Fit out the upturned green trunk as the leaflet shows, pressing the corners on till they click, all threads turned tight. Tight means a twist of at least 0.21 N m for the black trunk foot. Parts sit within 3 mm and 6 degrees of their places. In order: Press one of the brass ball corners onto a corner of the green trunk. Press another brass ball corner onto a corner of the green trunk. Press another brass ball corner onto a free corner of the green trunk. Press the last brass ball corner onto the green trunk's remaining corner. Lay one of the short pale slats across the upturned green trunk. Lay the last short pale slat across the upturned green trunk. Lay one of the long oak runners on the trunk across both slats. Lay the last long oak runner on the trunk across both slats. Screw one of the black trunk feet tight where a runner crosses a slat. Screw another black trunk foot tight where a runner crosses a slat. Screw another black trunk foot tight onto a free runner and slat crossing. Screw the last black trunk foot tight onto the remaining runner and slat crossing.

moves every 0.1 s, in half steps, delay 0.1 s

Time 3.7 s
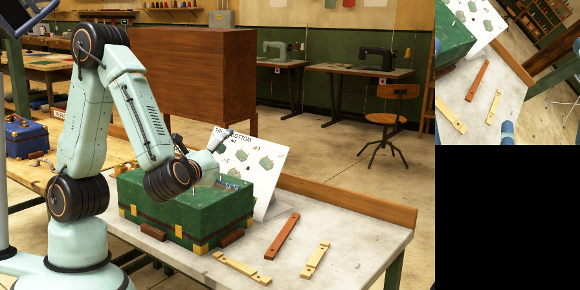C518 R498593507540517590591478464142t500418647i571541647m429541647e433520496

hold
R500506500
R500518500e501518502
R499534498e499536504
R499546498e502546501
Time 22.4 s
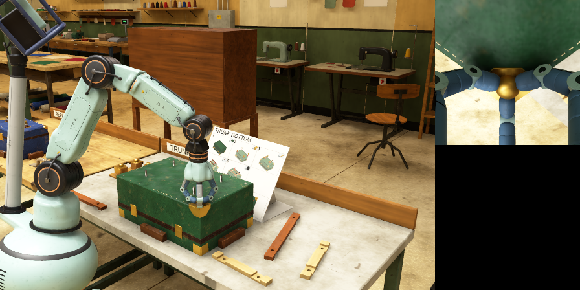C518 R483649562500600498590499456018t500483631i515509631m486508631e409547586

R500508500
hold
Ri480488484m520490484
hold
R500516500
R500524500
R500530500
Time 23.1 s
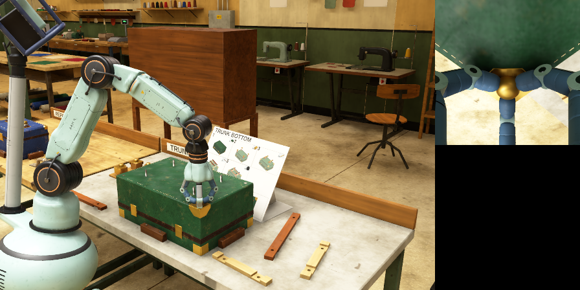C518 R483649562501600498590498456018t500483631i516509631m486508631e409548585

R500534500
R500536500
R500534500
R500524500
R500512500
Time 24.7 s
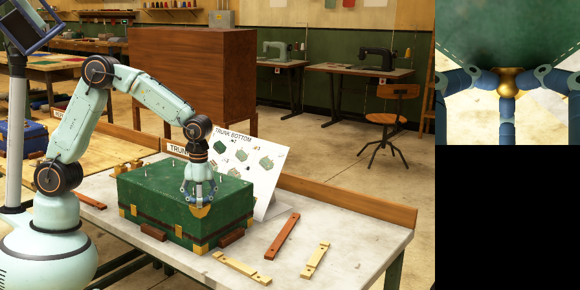C518 R483648562500600499590499456021t500481632i517510632m484509633e409547586

Rt500494500i505503500m494504500
Ri503502500m495503500
R500500500t500498501i502501501
R500482500m499501500
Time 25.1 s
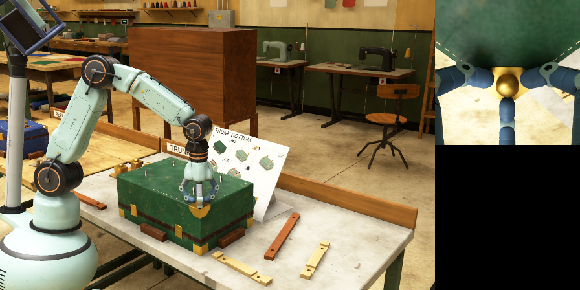C518 R483648562500600499590499456032t500475632i521512632m479512632e409547586

R499458502
R494440516500494500500
R485432535500488500500
R476442563500484500500
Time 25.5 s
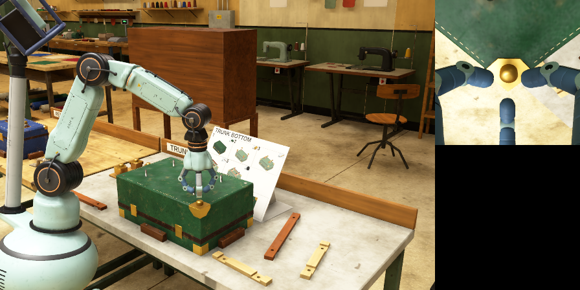C518 R481636566501600498592499460033t500476633i521512633m479512632e402545588

R467460584501478502500
R462478596501474502500
R463488597502474501500
R461494598502476501500
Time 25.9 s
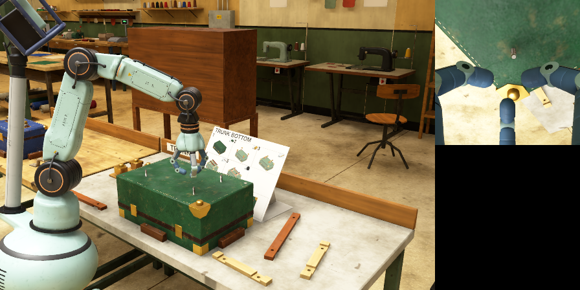C518 R473630586501600499597499477033t500476633i521512633m479512632e391541593

R461500598501476502500
R461502598501474502500
R461504598502474499500
R461508600502474501500
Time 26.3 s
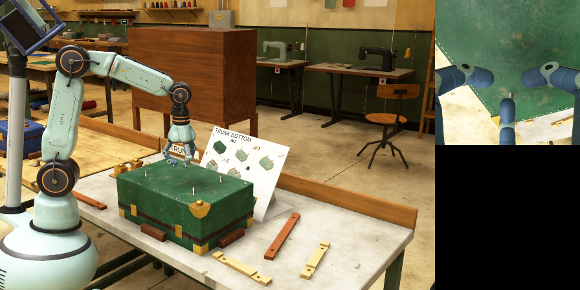C518 R465630605500600498600499494033t500476633i521512633m479512632e385540594

R461510600502474501500
R461512600502474501500
R461512598502474501500
R461514598502474501500
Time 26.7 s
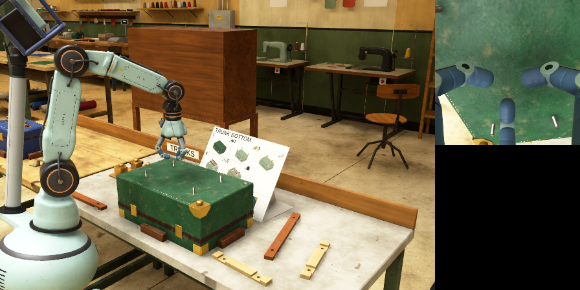C518 R455632629501600499599500516033t500476633i521512633m479512632e382540595

R461516598502474501500
R461518598502474501500
R461518600502474501500
R463520597502474501500
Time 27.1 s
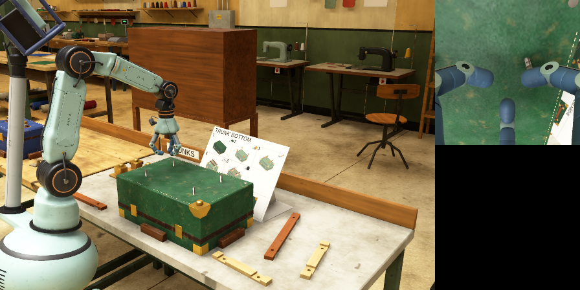C518 R447635648500600499594500533033t500476633i521512633m479512632e384541598

R463522597500474500500
R463524597500474500500
R461526598502474501500
R463528597502474501500
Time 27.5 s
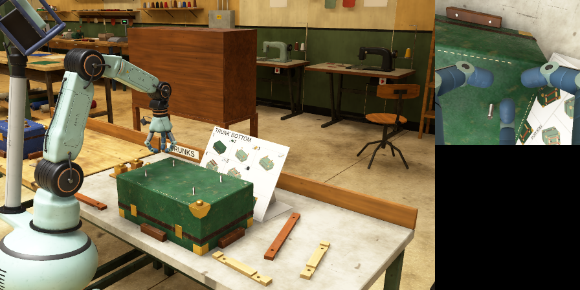C518 R439640669501600498586500551033t500476633i521512633m479512632e389544606

R463528597502474501500
R462528596502476501500
R462530596502474501500
R462532596502474499500
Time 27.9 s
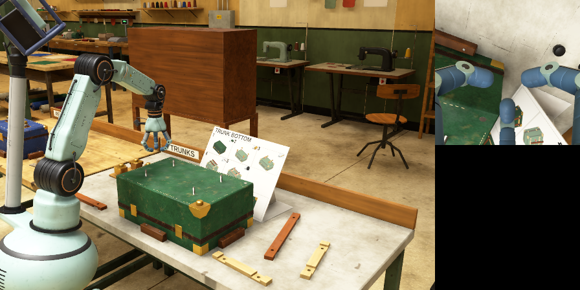C518 R430646691500600499574501567033t500476633i521512633m479512632e393550619

R463534593502476499500
R463536591502474501500
R463536591502474501500
R463538593502474499500
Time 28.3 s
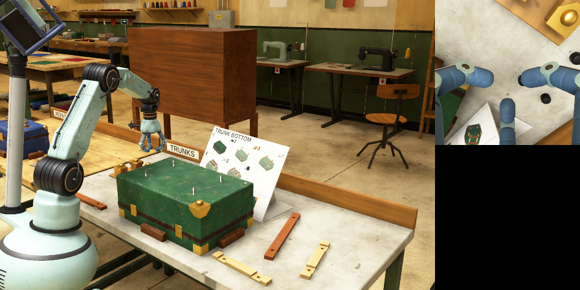C518 R422653711500600499560501580033t500476633i521512633m479512632e394559634

R465540591502476499500
R468538581502480501500
R473532568502486501500
R483520542502492499500
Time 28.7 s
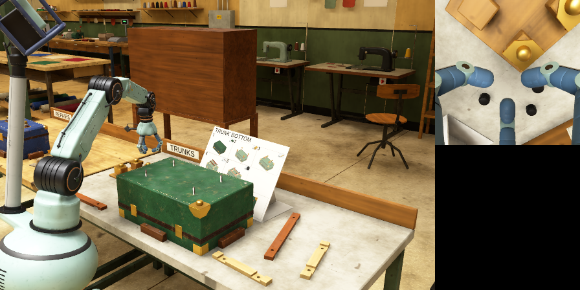C518 R414661730500600499546501589033t500476633i521512633m479512632e393573649

hold
hold
hold
hold
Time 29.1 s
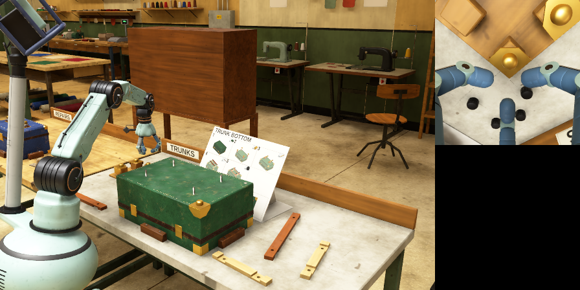C518 R413663734500600500543500590033t500476633i521512633m479512632e392578653

hold
R502522501
R502546501
R502560501
R502562499
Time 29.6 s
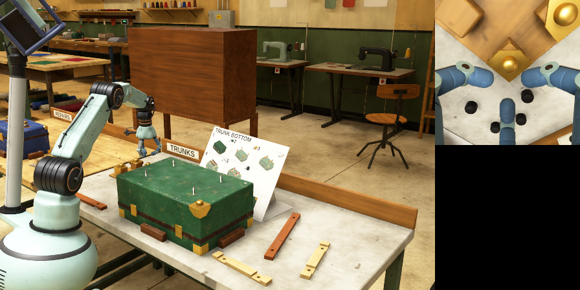C518 R413669734500600500544500590033t500476633i521512633m479512632e393581655

R502550499
R500536500
R500518500
hold
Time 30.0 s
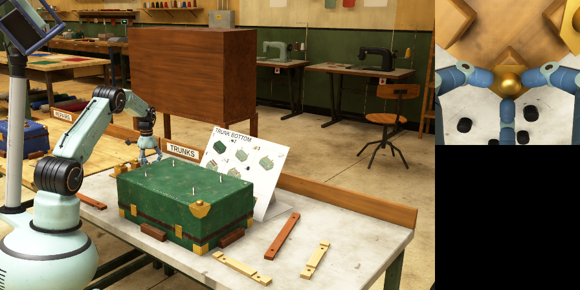C518 R413679734500600500544500590033t500476633i521512633m479512632e393584657

hold
Rt500505500i496498500m504498500
R500502500498498501500
Rt500505500i496498500m504498500
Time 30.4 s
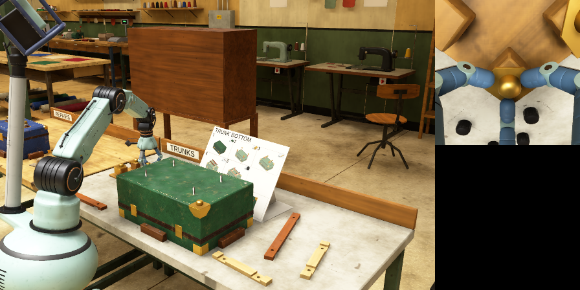C518 R413679734500600500543500590027t500479633i519511632m481511632e393585657

R500502500500500500500t500504500i496498500m504498500
Ri500500501m504498500
Rt500503500i501500500m504498500
Rt500504500m502499500
Rt500504496i491495495m507496495
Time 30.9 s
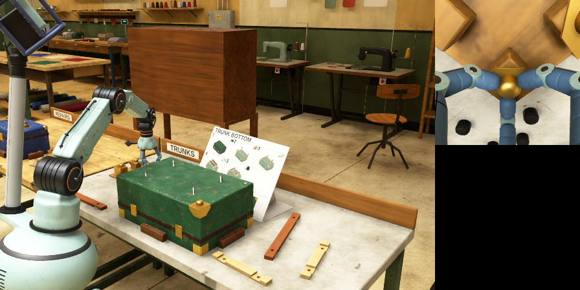C518 R413679734500600500543500590021t500483633i518510633m485509633e393584657

Rt500510493i483490489m514491489
Rt500512491i480489486m517489486
Rt500509494i485492490m514492490
hold
R500496500
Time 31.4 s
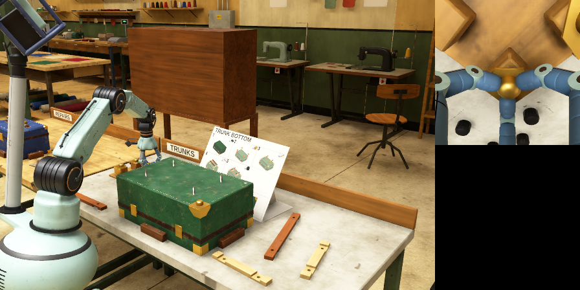C518 R413679734500600500543500590018t500484632i516509632m486508632e393585657

R500476500
R500452500502500499500
R501438498506494498500
R504436493512486497500t500510493i484491489m515492489
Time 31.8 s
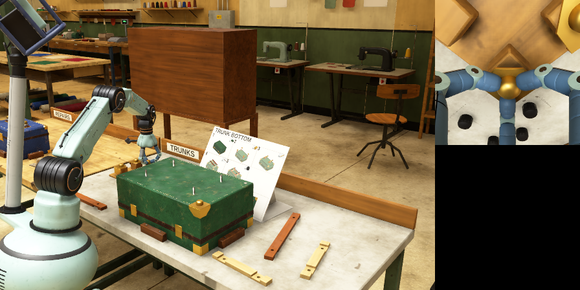C518 R413673734500600501542499591018t500484632i516509632m486508632e393580654

R508444483517480493500t500511492i482490487m517491487
R512456474522476490500t500513491i480489485m518490485
R514466469523474487500t500513490i480489484m519489484
R516470467521474486500
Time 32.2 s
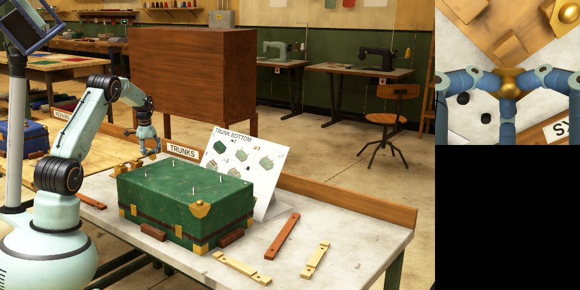C518 R415663731504599513530486595018t500484632i516509632m486508632e392569645

R517472464520476484500
R519474464522476483500
R519474462520476482500
R519476462519478480500
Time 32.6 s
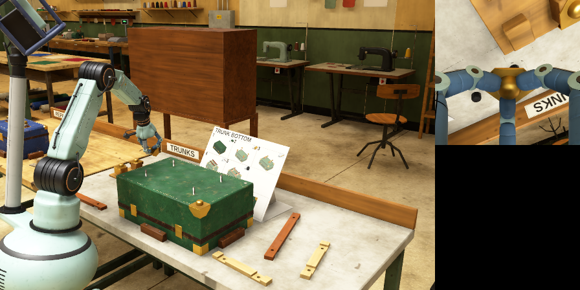C518 R420656723512593534505466594018t500484631i516509632m486508632e390554628

R517476462519478478500
R519476462516476477500
R522474459506474476500
R525470454497474476500
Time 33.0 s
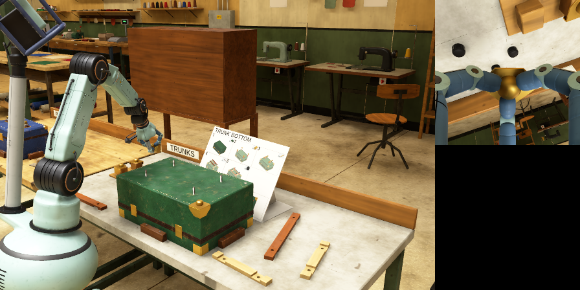C518 R423651716519586547485455588018t500484631i516509632m486508632e388549619

R526468451494472477500
R527466449490472478500
R528468451486472479500
R527470453485472481500
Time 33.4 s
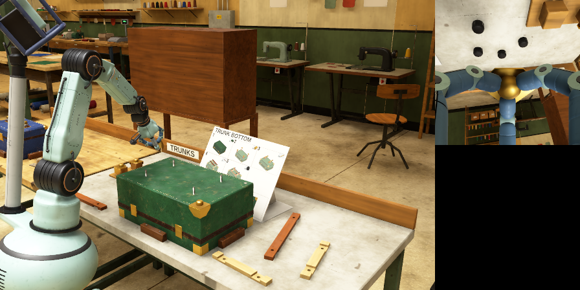C518 R430643704525584548456465583018t500484631i516509632m486508632e385543607

R525474456478474487500
R522476461472476495500
R523478465471478500500
R523482465471478502500
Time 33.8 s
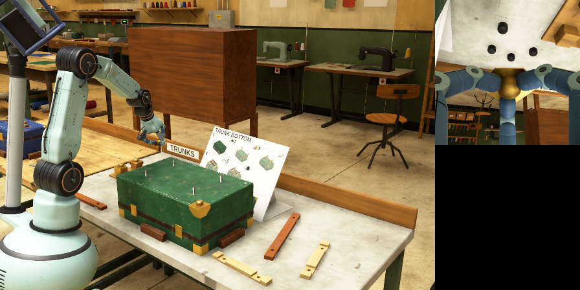C518 R435638695523589540440481577018t500484631i516509632m486508632e384542603

R521486465470476504500
R523488465471476506500
R523490465473476507500
R523494463475476507500
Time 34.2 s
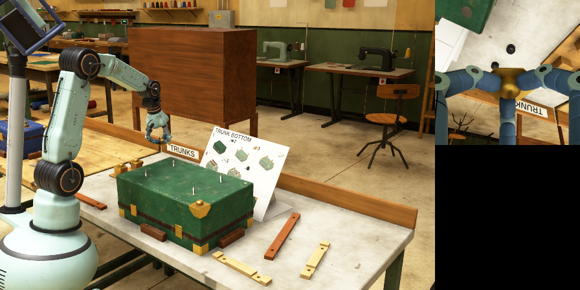C518 R439635686515596523427495568018t500484631i516509632m486508632e386543605

R524498460475476509500
R525504462477476513500
R525510462480476512500
R521514465484480511500
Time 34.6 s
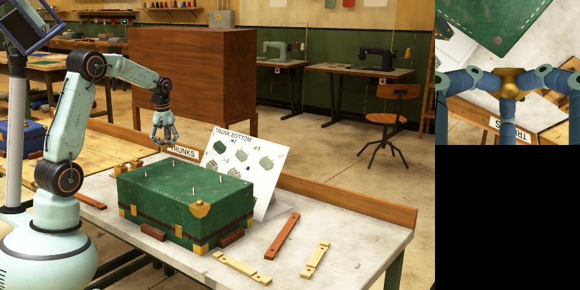C518 R445635676504600505414501551018t500484631i516509632m486508632e392546610

R511510478491490507500
R504504493
hold
Rt500513491m520490484
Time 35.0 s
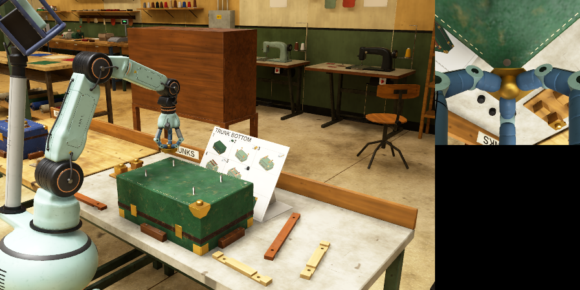C518 R447637672500600500411500545018t500484631i516509632m486508632e394547611

R501502502
R502518506499498498500
R502534508
R501538504
